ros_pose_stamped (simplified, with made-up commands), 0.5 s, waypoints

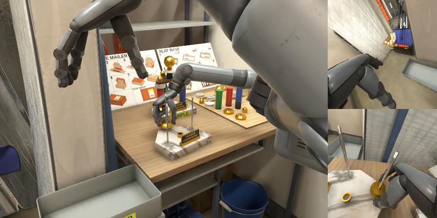R 622 9 64, -30 17 -94, 60 80 -5, 31, tips 17 11 124, 26 72 125, 6 45 63, -14 43 56. L 292 441 408, 0 -1 -100, -64 -77 1, 96, tips 17 13 122, 29 -106 123, 6 -107 125, -18 -107 121. Base. Camera -77 650 509, 68 -62 -38, -68 -73 -3
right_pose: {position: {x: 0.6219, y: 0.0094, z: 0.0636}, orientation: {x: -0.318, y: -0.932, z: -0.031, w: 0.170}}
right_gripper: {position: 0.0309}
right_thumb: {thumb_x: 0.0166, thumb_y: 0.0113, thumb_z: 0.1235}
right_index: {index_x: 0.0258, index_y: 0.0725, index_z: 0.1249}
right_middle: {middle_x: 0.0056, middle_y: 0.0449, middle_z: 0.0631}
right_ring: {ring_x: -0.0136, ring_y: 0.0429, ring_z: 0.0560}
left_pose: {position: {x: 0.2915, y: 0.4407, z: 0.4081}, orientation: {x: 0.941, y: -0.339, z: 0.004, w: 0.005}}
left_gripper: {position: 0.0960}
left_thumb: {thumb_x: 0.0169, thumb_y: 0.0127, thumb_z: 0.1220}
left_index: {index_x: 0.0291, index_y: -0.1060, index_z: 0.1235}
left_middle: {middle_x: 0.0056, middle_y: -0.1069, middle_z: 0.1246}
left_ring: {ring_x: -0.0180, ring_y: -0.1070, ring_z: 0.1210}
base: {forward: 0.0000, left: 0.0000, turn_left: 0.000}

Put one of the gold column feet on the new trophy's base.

right_pose: {position: {x: 0.6219, y: 0.0098, z: 0.0458}, orientation: {x: -0.319, y: -0.932, z: -0.031, w: 0.169}}
right_gripper: {position: 0.0292}
right_thumb: {thumb_x: 0.0165, thumb_y: 0.0110, thumb_z: 0.1235}
right_index: {index_x: 0.0258, index_y: 0.0728, index_z: 0.1253}
right_middle: {middle_x: 0.0056, middle_y: 0.0449, middle_z: 0.0630}
right_ring: {ring_x: -0.0135, ring_y: 0.0429, ring_z: 0.0559}
left_pose: {position: {x: 0.2913, y: 0.4407, z: 0.4081}, orientation: {x: 0.941, y: -0.339, z: 0.004, w: 0.005}}
